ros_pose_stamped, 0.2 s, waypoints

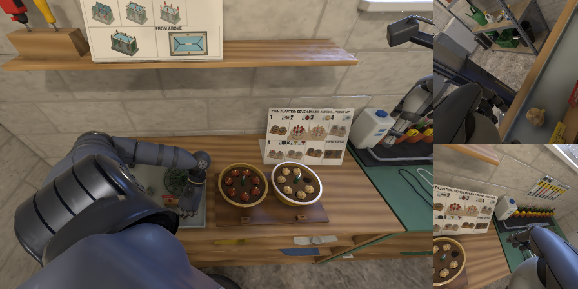R 553 -27 539, 0 0 -100, 100 0 0, 96, tips 15 -12 123, 21 106 124, 4 106 125, -13 107 122, -28 104 102. L 239 326 92, 1 -5 -100, 96 27 0, 30, tips 15 -15 124, 15 -78 125, 6 -43 74, -10 -40 66, -21 -39 59. Base. Head 43 47. Camera 108 55 775, 49 46 -73, 68 -73 0
right_pose: {position: {x: 0.5529, y: -0.0269, z: 0.5386}, orientation: {x: -0.707, y: -0.707, z: 0.000, w: 0.000}}
right_gripper: {position: 0.0960}
right_thumb: {thumb_x: 0.0150, thumb_y: -0.0120, thumb_z: 0.1231}
right_index: {index_x: 0.0211, index_y: 0.1056, index_z: 0.1242}
right_middle: {middle_x: 0.0040, middle_y: 0.1062, middle_z: 0.1253}
right_ring: {ring_x: -0.0125, ring_y: 0.1067, ring_z: 0.1216}
right_little: {little_x: -0.0281, little_y: 0.1044, little_z: 0.1022}
left_pose: {position: {x: 0.2387, y: 0.3256, z: 0.0919}, orientation: {x: 0.603, y: 0.797, z: -0.017, w: 0.021}}
left_gripper: {position: 0.0303}
left_thumb: {thumb_x: 0.0146, thumb_y: -0.0154, thumb_z: 0.1243}
left_index: {index_x: 0.0150, index_y: -0.0780, index_z: 0.1255}
left_middle: {middle_x: 0.0060, middle_y: -0.0433, middle_z: 0.0744}
left_ring: {ring_x: -0.0096, ring_y: -0.0403, ring_z: 0.0657}
left_little: {little_x: -0.0213, little_y: -0.0391, little_z: 0.0592}
base: {forward: 0.0000, left: 0.0000, turn_left: 0.000}
head: {pan: 0.753, tilt: 0.826}

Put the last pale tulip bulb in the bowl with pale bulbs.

right_pose: {position: {x: 0.5533, y: -0.0273, z: 0.5386}, orientation: {x: -0.707, y: -0.707, z: 0.000, w: 0.000}}
left_pose: {position: {x: 0.2200, y: 0.3466, z: 0.0694}, orientation: {x: 0.645, y: 0.764, z: -0.006, w: 0.005}}
left_gripper: {position: 0.0302}
left_thumb: {thumb_x: 0.0147, thumb_y: -0.0152, thumb_z: 0.1243}
left_index: {index_x: 0.0150, index_y: -0.0781, index_z: 0.1255}
left_middle: {middle_x: 0.0060, middle_y: -0.0433, middle_z: 0.0745}
left_little: {little_x: -0.0213, little_y: -0.0387, little_z: 0.0585}
base: {forward: 0.0000, left: 0.0001, turn_left: 0.000}
